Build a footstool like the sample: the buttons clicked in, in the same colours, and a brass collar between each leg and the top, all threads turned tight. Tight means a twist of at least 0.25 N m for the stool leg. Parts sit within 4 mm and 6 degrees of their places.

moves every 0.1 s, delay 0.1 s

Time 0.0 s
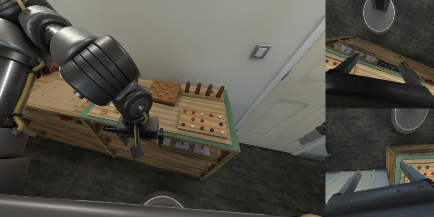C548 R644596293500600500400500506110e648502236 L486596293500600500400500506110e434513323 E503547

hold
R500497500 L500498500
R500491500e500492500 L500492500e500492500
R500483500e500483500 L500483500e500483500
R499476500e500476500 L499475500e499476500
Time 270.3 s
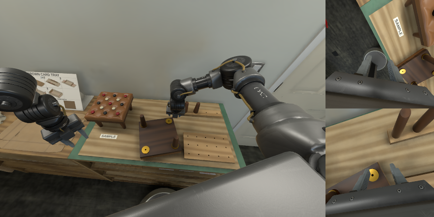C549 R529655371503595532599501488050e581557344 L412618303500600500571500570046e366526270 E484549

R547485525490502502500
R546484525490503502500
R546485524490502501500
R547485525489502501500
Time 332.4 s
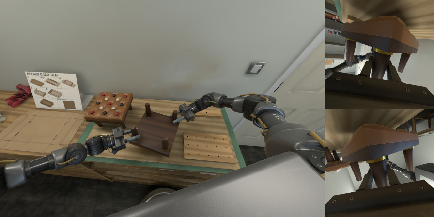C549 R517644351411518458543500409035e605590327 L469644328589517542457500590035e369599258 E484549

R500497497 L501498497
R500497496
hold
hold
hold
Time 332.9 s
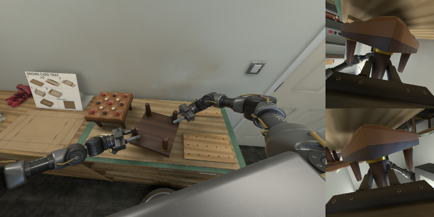C549 R517644350411518458543500409035e606590327 L469644328589517542457500590035e369599258 E484549

R500491498505499503500 L500491499506500502500
R500485499511499506500 L500485500512500505500
R500486499517499510500 L500485500518500508500e496492502
R500491498521499511500 L501490499522500509500e498496501
R500487498525499514500 L500487499526500510500e498497500
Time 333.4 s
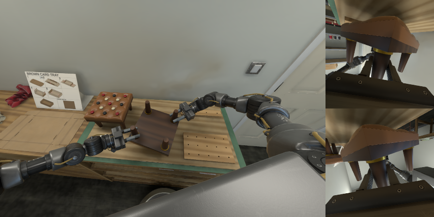C549 R517641351410517461542519411035e610589325 L469641328588517545458481589035e368597258 E484549

R500477499529499516500 L500477500530501511500
R500470499533498519500 L500469500536502513500
R500469498537497522500e511490498 L500469498540502514500
R500476497537495522500 L500476498541503514500
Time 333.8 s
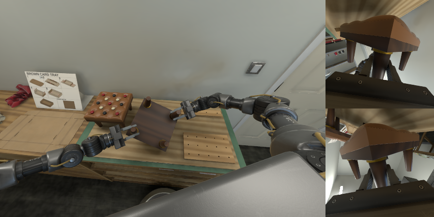C549 R517632351407511465534561429035e615586323 L469632328586511549467439572035e366594258 E484549

R500486497538495523500 L500486498542504515500
R500499499538494522500 L501499499542506515500e505502507
R501509499538493521500 L501509498541507516500
R501513498539492520500 L501513498540507517500
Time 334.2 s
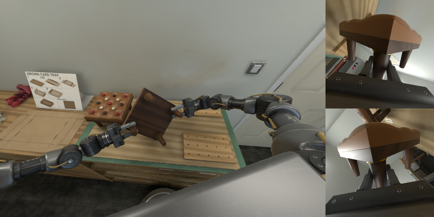C549 R517629351408502461513595473035e612587325 L469629328588502547487405527035e367594260 E484549

R501514497540492520500 L501514497540508518500
R500517497541492519500 L501517496540508519500e509497515
R500520497541493518500 L500521496540507520500e509496516
R500519498541494517500 L501519497540506521500
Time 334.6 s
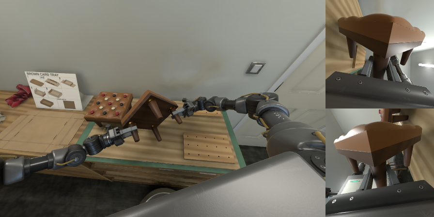C549 R517636350412502452487595527035e604588329 L469637327592502538513404474035e370594265 E484549

R500515499541494516500 L501515499539506522500
R501517499542495516500 L501516499539505523500
R500523498541497515500 L501522498537504522500
R500528498538498514500 L501528498535502520500
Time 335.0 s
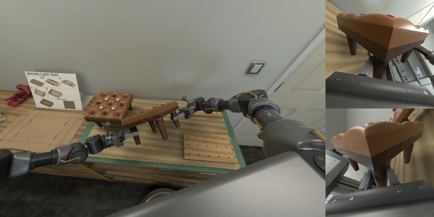C549 R518644350414511450466562571035e599588331 L469644327593511535534438429035e372591269 E484549

R499530499534499514500 L500530499533502518500
R499530499529499512500 L500530499528501515500
R499528499525500511500 L500528499524500513500
R499523499520500509500 L501523499519500510500
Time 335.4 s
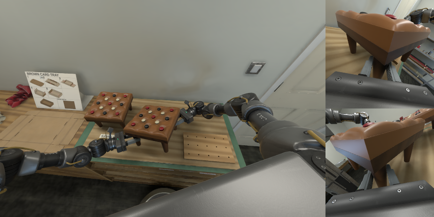C549 R518657350413517454457517589035e594596329 L469657327590516540542483411035e377597270 E484549

R499519499515501507500 L501519499515500507500
R499513499508501504500 L501513499509500504500
R499509499 L501509498
R498506499 L500506499
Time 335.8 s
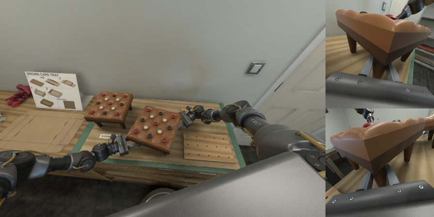C549 R518664351411517458456497590035e591602326 L469665328589517543543503410035e380601270 E484549

R499506499 L500505499
R499504499 L501504499499500499500
R499504499498501499500 L501503498498500499500
hold
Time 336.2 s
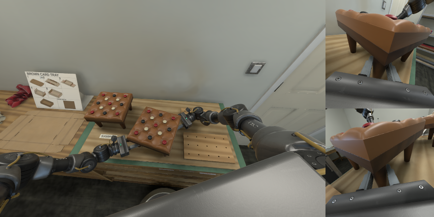C549 R518667351411517458457496590035e589605325 L469667328589517543543503410035e381603270 E484549

hold
hold
R500498500500500500500 L499498500500500500500
hold
hold
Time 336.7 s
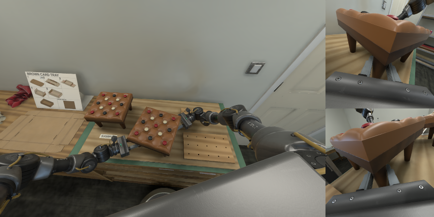C549 R518667351411518458457497590035e589605325 L469667328589517543543502410035e381603270 E484549

hold
hold
L500498499
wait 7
R500499499500500500529 L500499499500500500529
hold
hold
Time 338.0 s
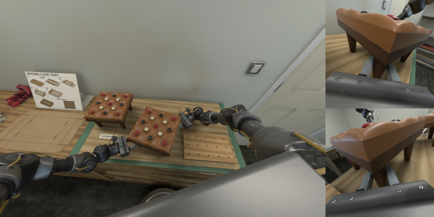C549 R518667351411517458457496590044e589605325 L469667328589517543543503410035e381603270 E484549

hold
hold
hold
hold
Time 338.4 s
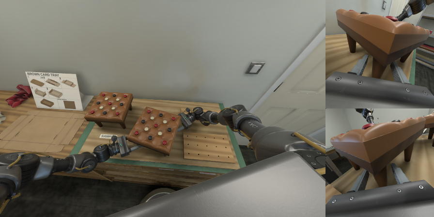C549 R518667351411518458457497590064e589605325 L469667328589517543543503410064e381603270 E484549

R507499502499500499500 L494500496499500500500
R516498507498500499500 L484499491499500499500
R527496514 L472496486e479495480
R535493517 L464493482e473491475
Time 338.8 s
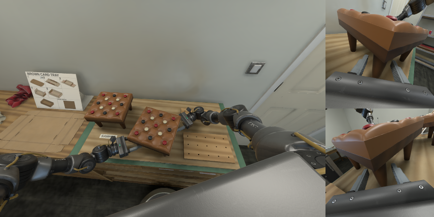C549 R522667353411518457457499590064e590606325 L464667326589517543543501410064e377602266 E484549

R538485518 L461485481
R539475518 L461475481
R529463514 L471464486e468468478
R519453509 L482454492e471466480
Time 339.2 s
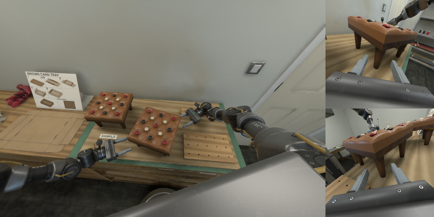C549 R537660360411518458457499590064e597601325 L450660319589517543543501410064e364593257 E484549

R509451503 L492451496
R505455501 L496454497
R503464501 L497463498
R502472501 L497472500
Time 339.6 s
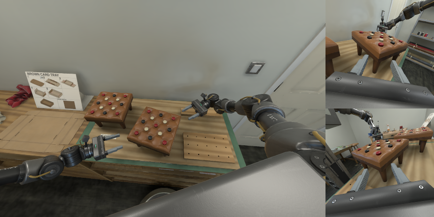C549 R540641362411518458457499590064e608586328 L446641317589517543543501410064e356581252 E484549

R501483501 L498484500
hold
hold
hold
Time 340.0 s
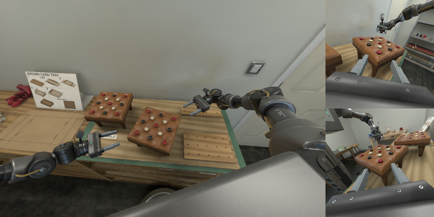C549 R541635362411518457457499590064e610582329 L445636317589517543543501410064e355578250 E484549

hold
hold
R500500501 L500500500
L500500501
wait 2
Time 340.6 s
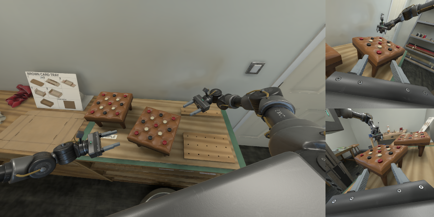C549 R541635362411518457457499590064e610582329 L445636317589517543543501410064e355578251 E484549

hold
hold
R500500500
hold
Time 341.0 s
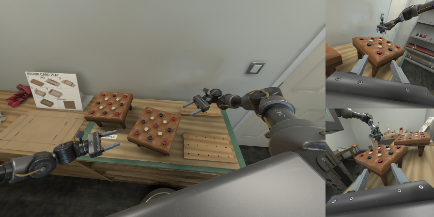C549 R541635362411518457457499590064e610582329 L445636317589517543543501410064e355578251 E484549

hold
hold
hold
hold
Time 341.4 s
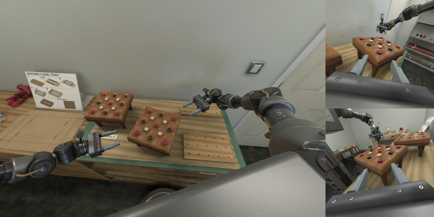C549 R541636362411518457457499590064e610583328 L445636317589517543543501410064e355578251 E484549

done
